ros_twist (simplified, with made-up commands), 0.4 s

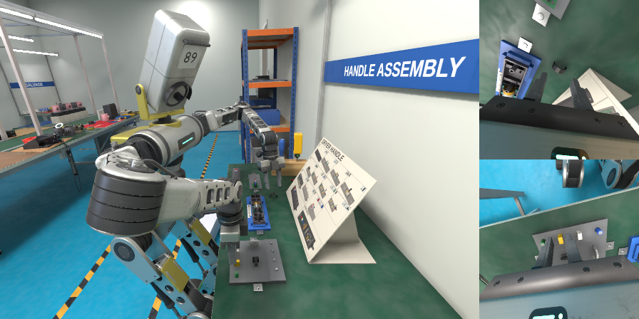R 305 -180 47, 0 0 -100, -25 97 0, 23. L 372 241 63, 13 -14 -98, 85 53 3, 46. Base. Camera 466 -655 524, -25 90 -35, 97 25 -4

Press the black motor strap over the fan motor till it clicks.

right_twist: {linear: {x: 0.000, y: 0.000, z: 0.000}, angular: {x: 0.00, y: 0.00, z: 0.00}}
right_gripper: {position: 0.023}
left_twist: {linear: {x: 0.003, y: -0.001, z: -0.031}, angular: {x: 0.34, y: 0.24, z: -0.47}}
left_gripper: {position: 0.046}
cmd_vel: {linear: {x: 0.000, y: 0.000}, angular: {z: 0.000}}
